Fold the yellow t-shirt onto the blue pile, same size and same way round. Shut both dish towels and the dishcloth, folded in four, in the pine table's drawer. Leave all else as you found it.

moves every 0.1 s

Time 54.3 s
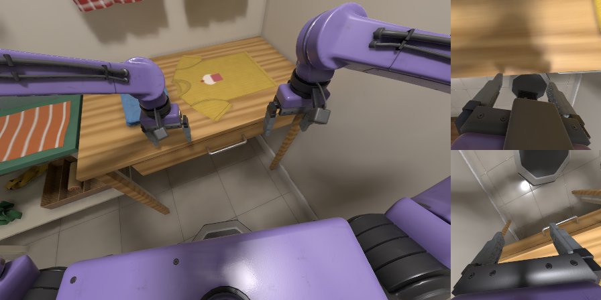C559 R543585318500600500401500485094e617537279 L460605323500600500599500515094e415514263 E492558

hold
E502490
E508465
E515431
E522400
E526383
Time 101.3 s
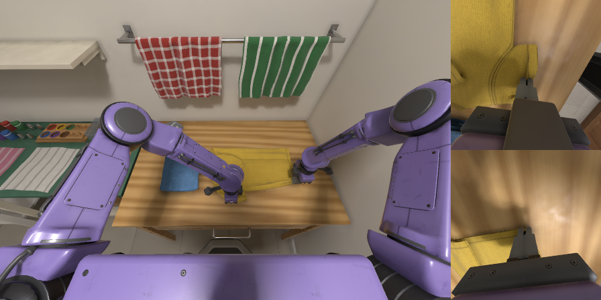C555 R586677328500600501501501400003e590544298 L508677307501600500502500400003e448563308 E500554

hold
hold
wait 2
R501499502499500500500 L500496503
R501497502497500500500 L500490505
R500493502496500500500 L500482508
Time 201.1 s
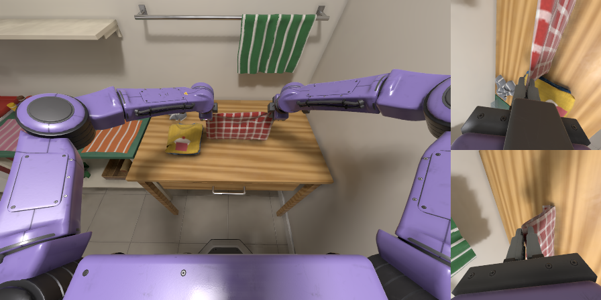C555 R557625387500582557500557418010e592537293 L483625387500582557500557418008e422556304 E500554

R500522474497500500500 L500521474
R500522474 L499521475497500500500
R499521475497500500500 L500522475
R500522475 L500522475497500500500
R500522475497500500500 L500522475
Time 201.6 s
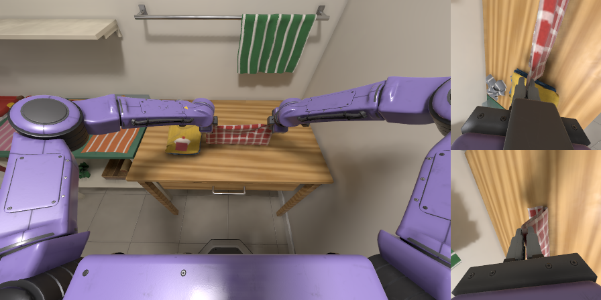C555 R556634377500584554500554416010e591535292 L484634377500584554500554416008e419556303 E500554

R500522475 L500522475497500500500
R500522475497500500500e502502500 L500522475497500500500e495506500
R500522475e504504501 L500522475e495507500
R500522475497500500500 L500522475497500500500e496506500
R500522476 L500522475e496506500
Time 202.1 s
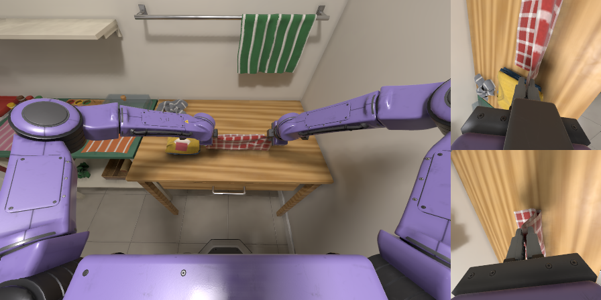C555 R557643367500586551500551414010e592535292 L484643367500586551500551414008e417558303 E500554

R500522476498500500500 L500522475497500500500
R500523475498500500500 L500523476
R500523476498500500500 L500523476498500500500
R500523476498500500500 L500523477498500500500
R500523477498500500500 L500523476
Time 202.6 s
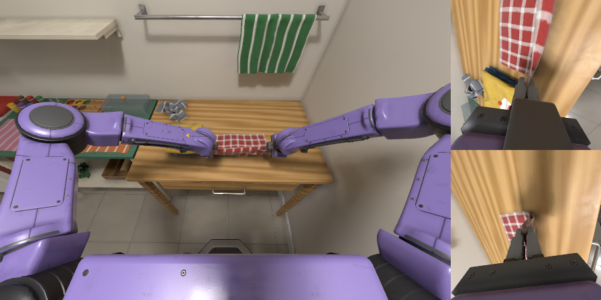C555 R557652357500587549500549413010e595539293 L484652357500587549500549413008e417560303 E500554

R500523477498500500500 L499524477498500501500e500511502
R499523476498500500500 L500524476498500500500
R499523476498500500500 L500523477498500500500
R499523476498500500500 L500523476498500500500
R500522476 L500521476498500500500
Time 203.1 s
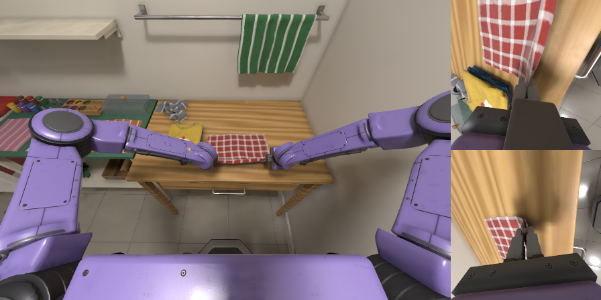C555 R556662348500589546500546411010e598545294 L484662348500589546500546411008e417565304 E500554

R500521475498500500500 L500521474498500500500
R500520475498500500500 L500519474498500500500e500511501
R500516478498500500500 L500516478498500500500e500510501
R500512482498500500500 L500512482e498510500
R500506489 L500507490499500500500e499506500
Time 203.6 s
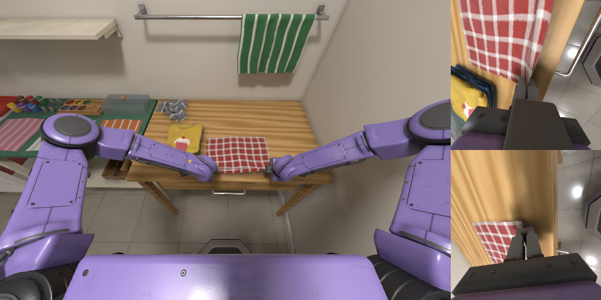C555 R556669338500590544500544410010e601551295 L484669338500590544500544410008e417568305 E500554

Le499503500
R500501498
hold
hold
hold
hold
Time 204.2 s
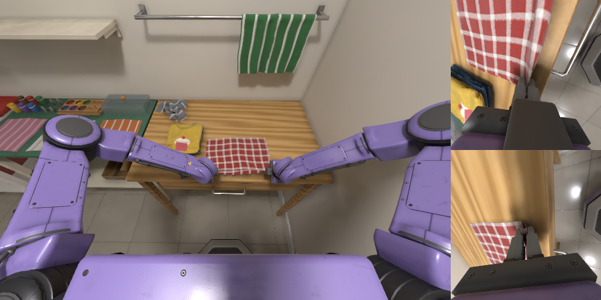C555 R556670337500590543500543410010e601552295 L484670337500590544500544410008e417569305 E500554

R500500499500500500505 L500500498
R500500497499500500510 L500499497499500500508
R500499496499500500505 L500499496
R500499495498500500506 L499499495498500500511
R500499494 L499499494
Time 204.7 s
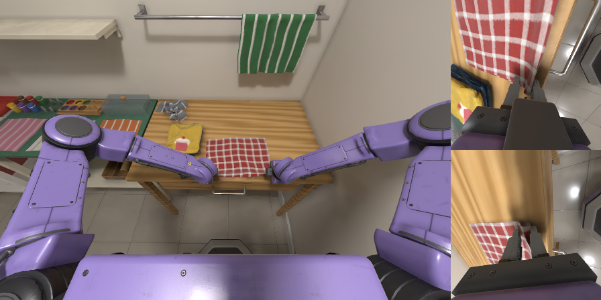C555 R556670336500591542500542409026e601551295 L484670336500590543500543410027e417569305 E500554

R500499494498500500506 L499499494498500500506
R500496493498500500500 L500496493498500500500
R501493492497500500500 L499493493497500500500
R502487492496500500500 L499487492495500500500
R503481493494500500504 L497480493494500500504
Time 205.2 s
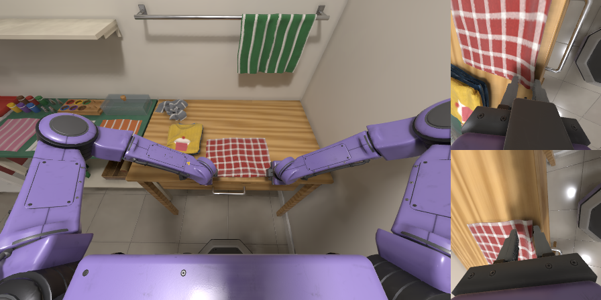C555 R557668333500592539500539408032e601548294 L483668333500592539500539408033e416567304 E500554

R504471495493500500500 L496472494493500500500
R504465496493500500500 L495465496493500500500e487477491
R504466498494500500500 L495467498494500500500
R503473499495500500500 L496473499495500500500
R502484499 L498484499
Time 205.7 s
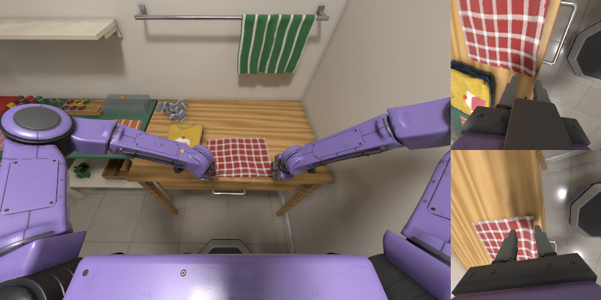C555 R558656332500595531500531405036e597534288 L482656332500595531500531405037e412559301 E500554

hold
R501498500
hold
hold
hold
hold
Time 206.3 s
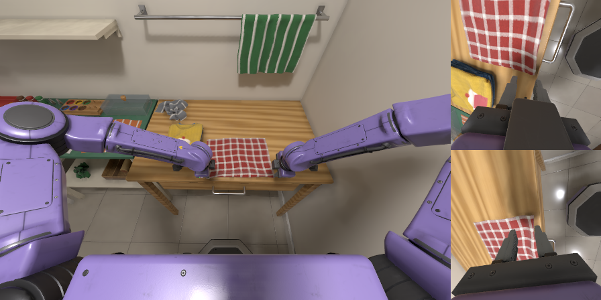C555 R559654331500595530500530405036e595531287 L481654331500595530500530405037e411558301 E500554

hold
L499500501
hold
hold
L500500500
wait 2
R498496506500497499503e498499500 L503500494501500500500
R496492513500493498504e495497500 L506501486503500500500
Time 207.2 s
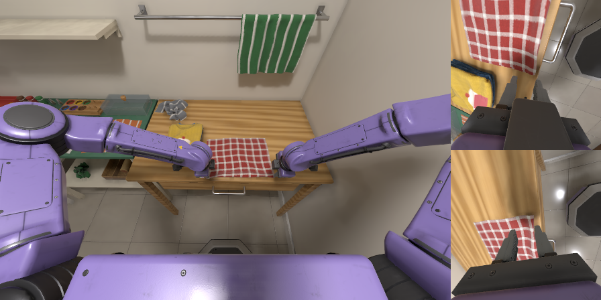C555 R559654332500595530500530405040e595531287 L481654331500595530500530405037e411558300 E500554

R492486523501488496500e491495501 L511503477505500500500
R490483529502485495503e490496502 L514505471507500500497
R488482533502483494500e491499504 L517507470507500500500
R487483535502482494500e494503506 L517510471508500500500
R486485536502482494500e495507508 L518512474508500500500
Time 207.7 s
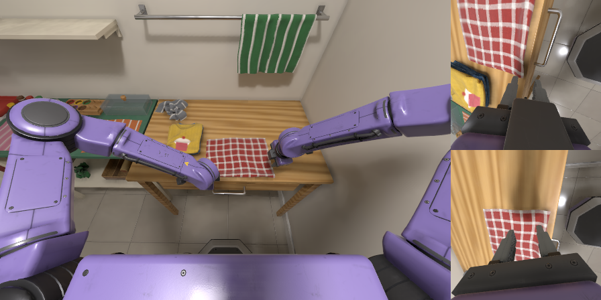C555 R555648343500595531522531407043e592530288 L487656321500592538500538408034e418558303 E500554

R485487536502482494504e495510510 L518514478508500500497
R484491536502482494500e494512512 L519515482508501500500
R483494536502482494500e493515514 L518516487509500500500
R482497537503482493500e491517516 L518520491509500500500
R482499537503482493504e489518517 L518524494509500500500
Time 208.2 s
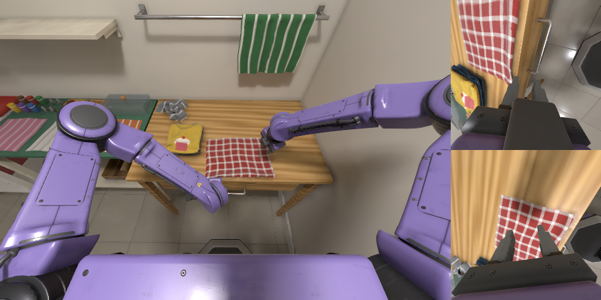C555 R548644358500594534547530417047e589535293 L494662314500587549500549413031e431563307 E500554

R481499537503482493500 L518529495509500500500
R480500537503482494500 L518533496509500500500e536534504
R479500537503482494500 L519538497510500500500e535538501
R479500536503483494503 L518540498509501500500e532540498
R482499531502486494500 L516536499508501500500e527536496
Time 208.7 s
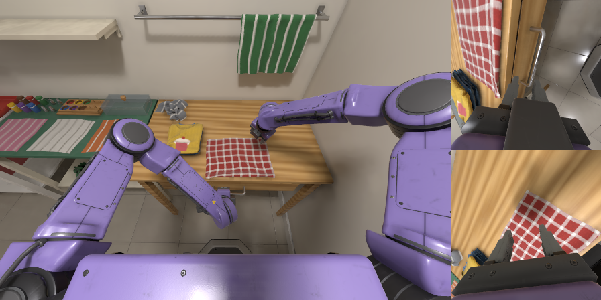C555 R540644373500593537569527433054e584544300 L502676313500580560500560420031e446577309 E500554

R486500524502489495500 L512528499506501500500
R491499514 L507517500
L503508499502500499500
R498499502
hold
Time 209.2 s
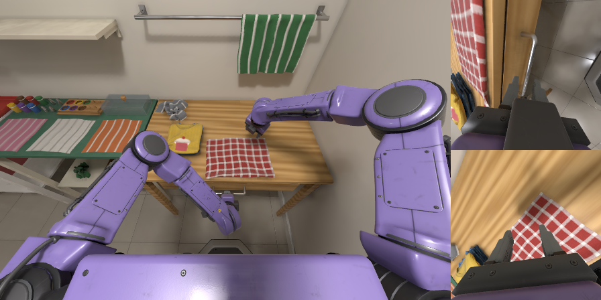C555 R536644379501592539576525440054e580548302 L505684313500576564500564424031e451585307 E500554

L500500500
hold
L500502501
L500504502
L500509505
L500513507
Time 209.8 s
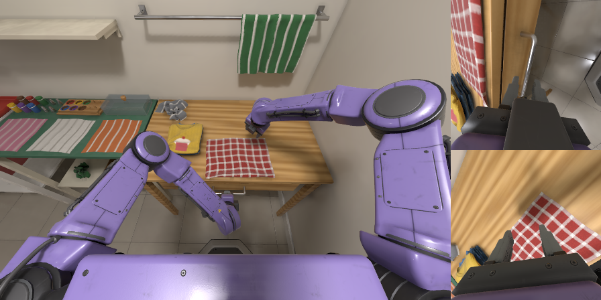C555 R536644379501592539576525440054e580548303 L505685313500577564500564423031e451585307 E500554

L500515510
L500516510
L500516512
L500516512
L500514512
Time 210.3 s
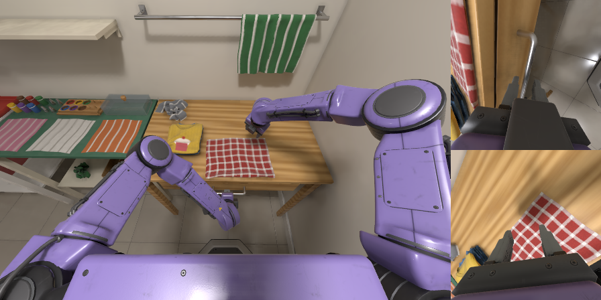C555 R536644379501592539576525440054e580548303 L505691318500576564500564424031e452589306 E500554

L500511510
L500507507
hold
hold
hold
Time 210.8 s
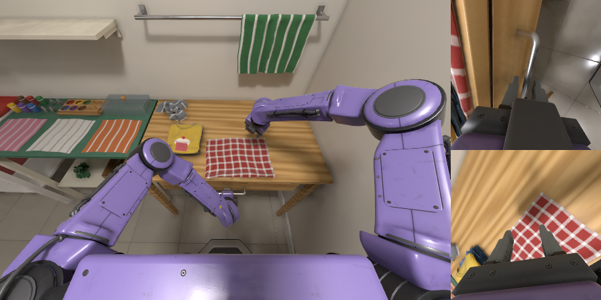C555 R536644379501592539576525440054e580548302 L505694320500576564500564424031e453590306 E500554

L500500500500500500495
hold
L500500500500500500495
hold
L500500500500500500495
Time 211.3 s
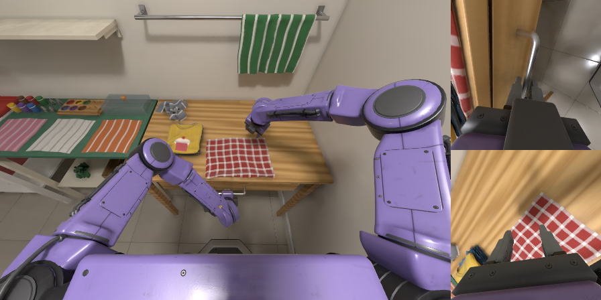C555 R536644379501592539576525440054e580548302 L505695321500576564500564424015e453590306 E500554

hold
L500500500500500500495
hold
L500500499500500500497
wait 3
L500500498
L500500496499500500500
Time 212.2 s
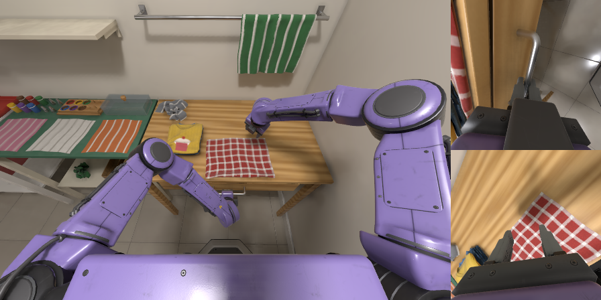C555 R536644379501592539576525440054e580548302 L505694320500576565500565424012e453590306 E500554

L500500493
L500500490498500500500
L500500487e497503500
L500500485498500500500
L500501483496500500500
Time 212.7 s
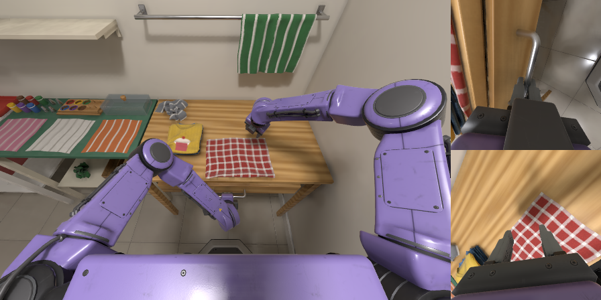C555 R536644379501592539576525440054e580548302 L505694316500578563500563422012e452591306 E500554

L500501481494500500500
L500501478493500500500
L500501476492500500500
L500501473492500500500
L500501471492500500500
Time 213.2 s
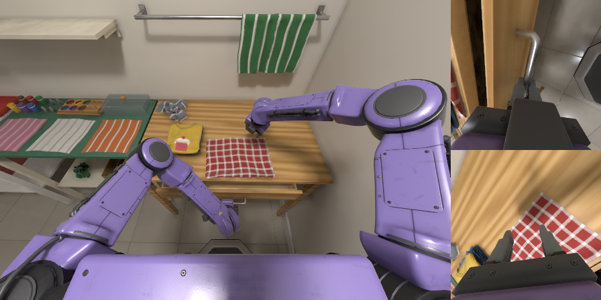C555 R536644379501592539576525440054e580548302 L505694307500583556500556417012e452590306 E500554

L500501467492500500500e499504499
L500501465492500500500e499505499
L500501463492500500500e500507498
L500501463492500500500e502506498
L501500466493500500500e503506498
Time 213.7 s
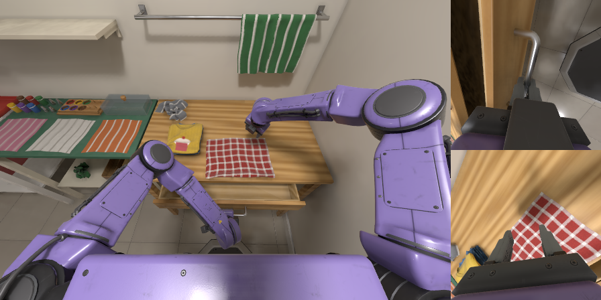C555 R536644379501592539576525440054e580548302 L505695293500588547500547412012e453592305 E500554

L501500473495500500500
L501500483
L501500492498500500500
hold
hold
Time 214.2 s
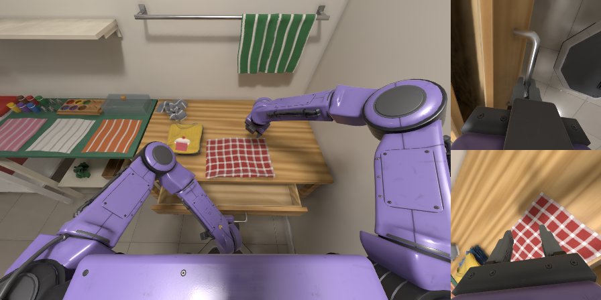C555 R536644379501592539576525440054e580548302 L505694288500590544500544410012e454593305 E500554

hold
L501500495498500499500
L501500490497500499500
L501500483495500499500
L501501478494500500500
L501501475492500500500
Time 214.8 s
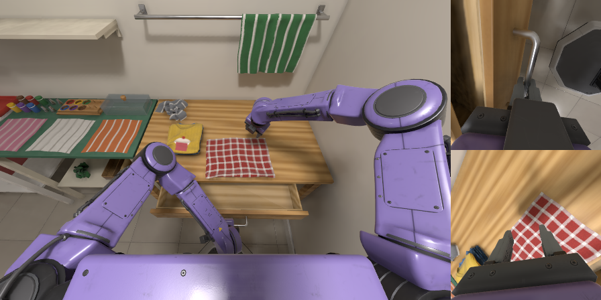C555 R536644379501592539576525440054e580548302 L505694283500592539500539408012e454593305 E500554

L501501474492500500500
L501501473492500500500e499507498
L501500473492500499500
L501500473492500499500
L502500473492500499500
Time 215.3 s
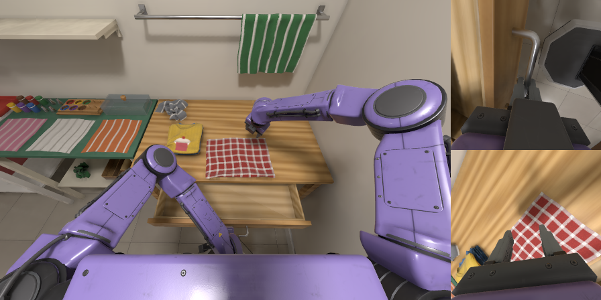C555 R536644379501592539576525440054e580548302 L505695272500596529500529404012e454595304 E500554

L502500473492500500497
L502500473492500500500
L502500473492500500500e499509497
L502500474492500499500e498509497
L502500478493500499500
